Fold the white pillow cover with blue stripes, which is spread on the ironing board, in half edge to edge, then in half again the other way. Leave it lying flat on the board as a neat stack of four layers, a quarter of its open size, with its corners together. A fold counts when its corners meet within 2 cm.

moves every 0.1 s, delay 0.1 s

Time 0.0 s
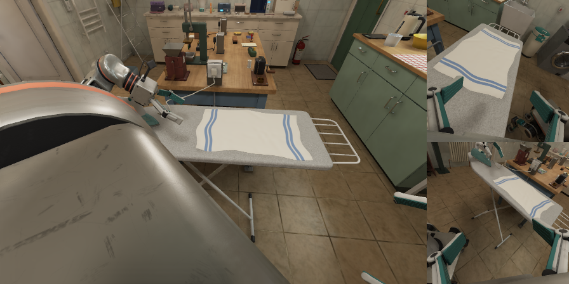C544 R573584279455558568559461571144e620595168 L470595392581559501510488401144e383587320

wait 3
R500499500e502502503 L500499500e500503502
Re504504505 Le500505503
Re505506507 Le500508504
Re506508508 Le499509505
Re507509510 Le500511505
R500499500e509510512 L500499500e500512506
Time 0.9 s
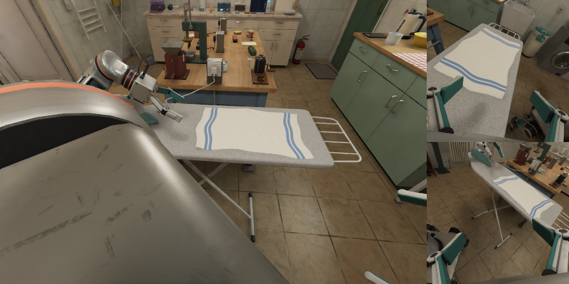C544 R573581279456558568559461571144e621594170 L469592392581559501510488401144e383586321

Re510511513 Le500514507
Re512512515 Le500515508
Re513513517 L500499500e501516509
Re514513519 Le501517509
R499499500e514513521 Le502518510
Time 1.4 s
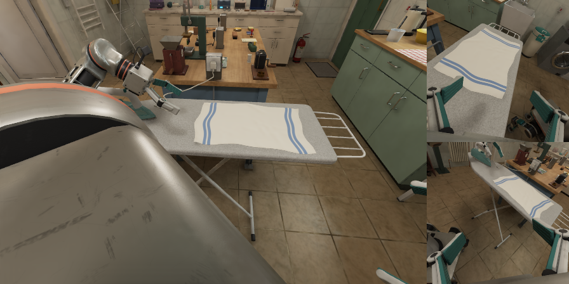C544 R572572278456558568559461571144e624589174 L468583391581559501510488401144e382583323

Re515513521 Le503518510
Re515513522 Le503518510
Re516512523 Le503517510
Re516512524 Le504517510
Re516511525 Le504516510
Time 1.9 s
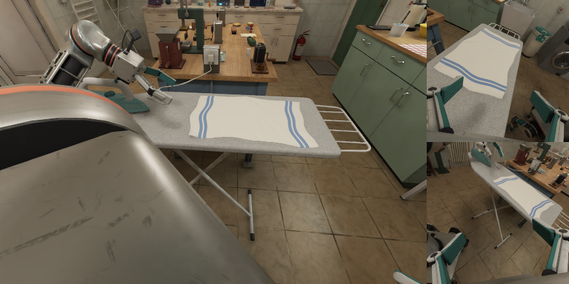C544 R567560274456558568559461571144e626583179 L464571388581559501510488401144e379578324

Re516510525 Le505516509
Re516509526 Le505515509
Re517509526 Le506516509
Re517508528 Le506516510
Re517508529 Le507516510
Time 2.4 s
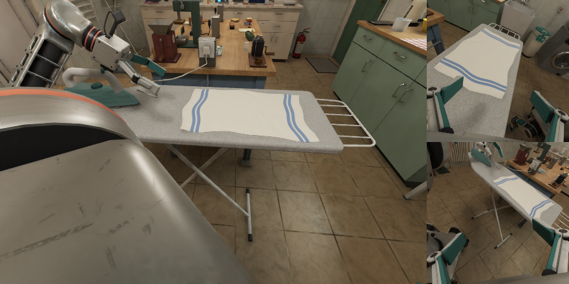C544 R561548269456558568559461571144e626575184 L458560383581559501510488401144e374573322

R500501500e517507530 Le507515510
Re516506529 L500501500e507514509
R500501500e514505525 Le506512508
R500501500e511504521 L501501500e505510507
Re508503516 Le504508505
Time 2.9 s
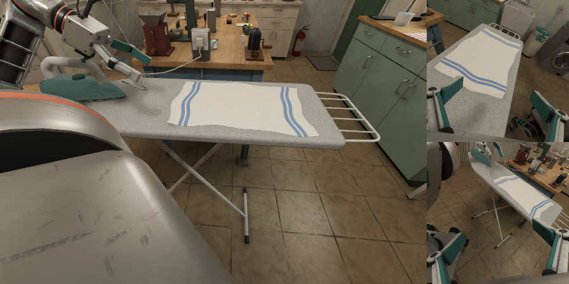C544 R553536262456558568559461571144e625565190 L449547375581559501510488401144e369566319

R500501500
Re504503508 L500502500e502504503
hold
L500502500
hold
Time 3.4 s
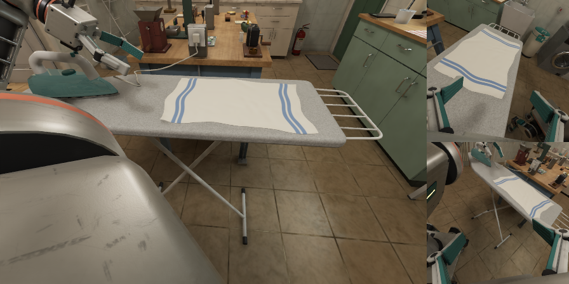C544 R550532260456558568559461571144e624561191 L447544373581559501510488401144e367564318

hold
R503505510499500501490 L501502499500501501490
R506509521497499501480 L502504497501502502479
R510514534495499502500 L504507495502504504500
R513517544494499502488 L504509493502506505476
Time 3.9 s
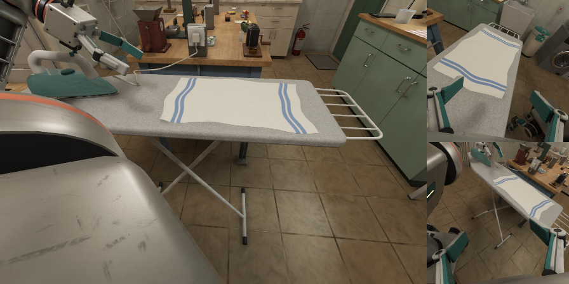C544 R551533263455559567558463572124e623562192 L447544372580560500509488401127e367564318

R515520551494499503500 L505511492502507506500
R517523557493499503489e491507522 L505512491502507506489
R518524560493498503500e490505526 L506513491503507507500
R518524561492498503490e489502529 L506513490503508507490
R518524562492499503500 L506514490503508507500
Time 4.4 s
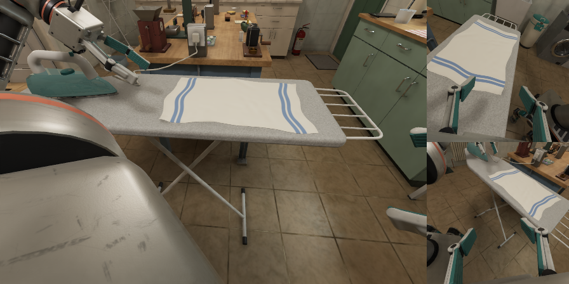C544 R556540281451563561558472576103e620563198 L448548369576565496502492400102e366562319

R518524562492499503489 L506515491503508507489
R518525562493499503500 L505515491503508507500
R519525561493499503490 L505516491503508507490
R519525561493499503500 L506516491503508506500
R519524561493499502500e479484538 L506517491503507506500
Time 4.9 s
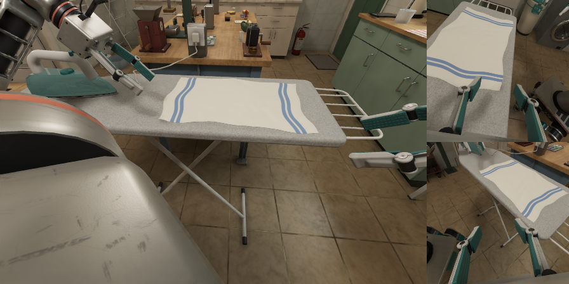C544 R564551308446567550556485581072e614559213 L451554365567573491490496401072e366558319

R519524561493499502500 L506517491503507506500
R519524560493499502500 L505517491503507507500
R518523558493500503500 L505517492503507507500
R516521553494500502500 L505516492502507506500
R513518545495500502500 L504514494502506505500
